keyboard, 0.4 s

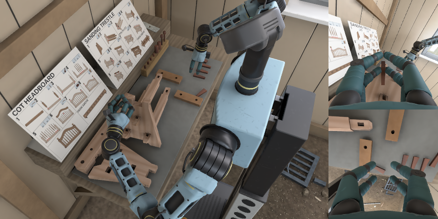R 158 1039 1054, -11 99 -1, 27 4 96, 30, tips 19 -23 131, 19 23 131, -19 23 131, -19 -23 131. L -172 884 717, 11 -4 99, 94 -33 -11, 0, tips 19 8 131, 19 -8 131, -19 -10 128, -19 11 128. Base. Camera 1201, 0 80 60, 100 0 0

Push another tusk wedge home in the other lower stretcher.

R> d44 f61 w50 e6 l4 x1 L> a6 f83 s15 k1 e7 j13
